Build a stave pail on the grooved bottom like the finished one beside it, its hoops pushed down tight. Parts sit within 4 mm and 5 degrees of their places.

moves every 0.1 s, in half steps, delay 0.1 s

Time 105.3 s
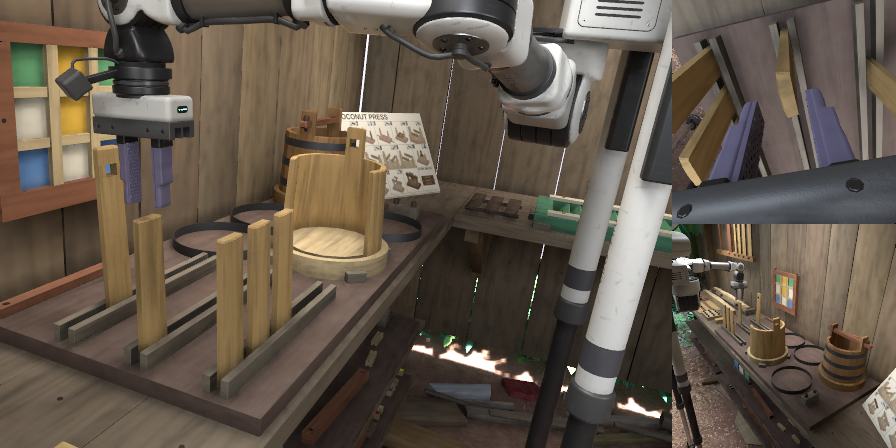C516 R440548413506600498407506537033e522483386

hold
R500520502
R502540504
R501544506500500502500
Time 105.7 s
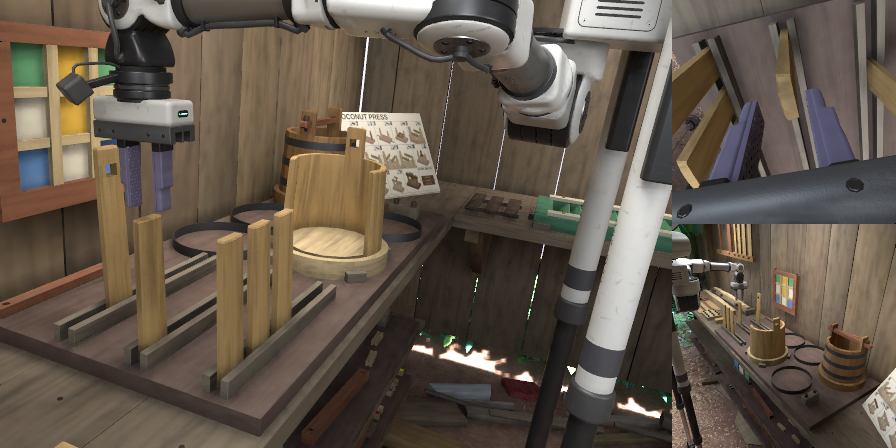C516 R440552413506600498407506537033e522485386

R502534504
R502518502
hold
R500500500
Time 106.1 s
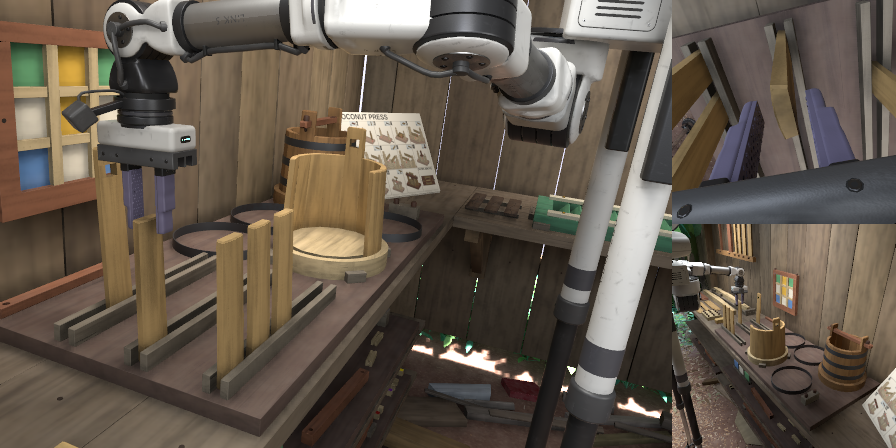C516 R440557414505600498407505537033e522487385

R500500500500500500467
hold
hold
hold
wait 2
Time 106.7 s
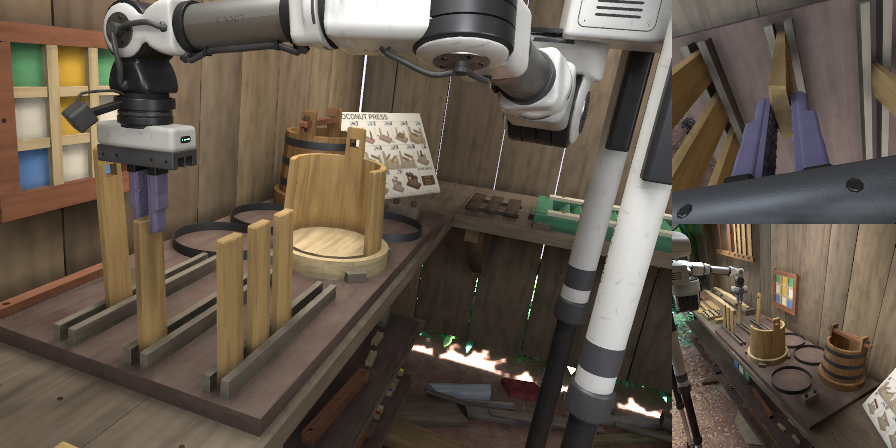C516 R440557414505600498407505537012e522487385

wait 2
R500474500
R502448502
R507422509500502500500
R518416522500506500500
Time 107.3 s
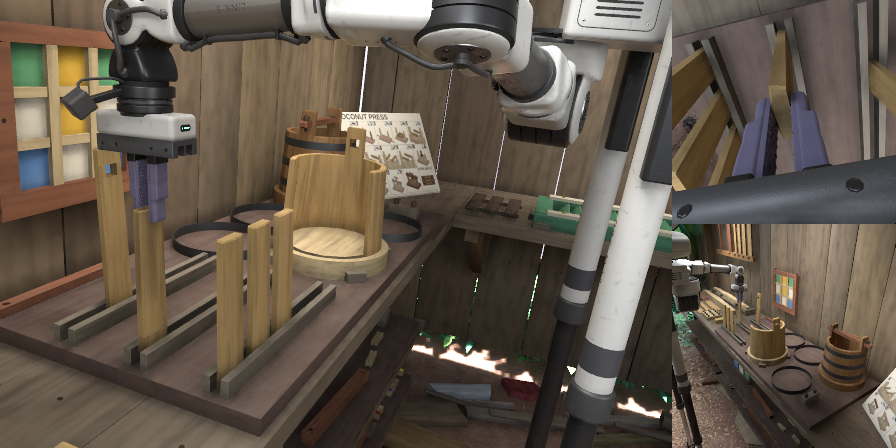C516 R440550414504600498407505537012e523482386

R534430544498510500500
R550456563498514498500e517490494
R560480578500516498500e511514487
R568494585502518498500e511510489
